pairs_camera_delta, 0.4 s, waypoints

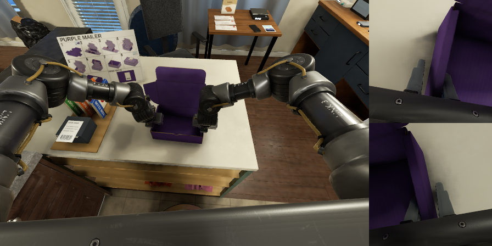R 96 17 786, 5 21 98, 99 10 -7, 20. L -153 -5 800, 5 19 98, 99 10 -7, 21. Base. Camera 680, 0 -57 -82

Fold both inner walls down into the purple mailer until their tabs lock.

R: position x=+2 y=+8 z=+11 rotation rx=+0.6 ry=-0.2 rz=-0.3 grip=-1 | L: position x=-2 y=+9 z=+13 rotation rx=+0.2 ry=+0.0 rz=+0.1 grip=-1 | base forward=+0 left=+0 turn_left=+0.0
